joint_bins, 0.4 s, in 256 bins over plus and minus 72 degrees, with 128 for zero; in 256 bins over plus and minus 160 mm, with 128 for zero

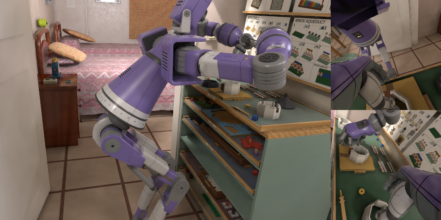R joints 127 67 -71 125 93 -71 16, 460 -159 976, 1 0 -100, 71 71 0, 51, tips 15 14 125, 24 80 125, 6 80 125, -10 40 66. L joints 146 30 -112 95 131 -98 -108, 441 135 909, 11 22 -97, 98 16 14, 40, tips 14 -19 124, 24 -74 126, 7 -75 125, -10 -42 60. Torso joints 300. Base. Camera -306 -1131 1235, 30 89 -35, 95 -30 5

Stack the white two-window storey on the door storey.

128 128 128 128 128 128 128 136 128 128 128 128 128 128 128 128 128 128 128 128 133 162 129 141 129 148 143 246 128 145 128 128 111 128 128 111 128 128 129 132 128 128 128 128
